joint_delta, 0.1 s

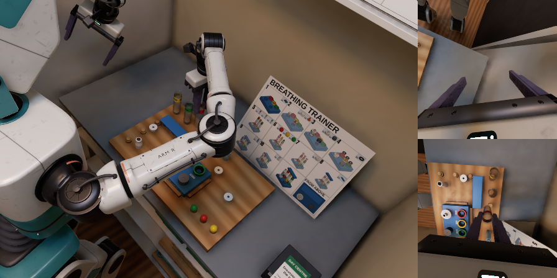R joints 102 30 -95 71 -81 94 -33, 565 -200 182, 1 0 -100, 96 -29 1, 29. L joints 139 8 -137 82 -47 95 -116, 455 194 271, -12 44 -89, -30 84 45, 128. Torso joints 333. Base. Camera -121 -554 993, 57 25 -78, 55 -82 14

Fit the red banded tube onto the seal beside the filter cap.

R521566500633516505568486 L500500500500500499500500 B500500500
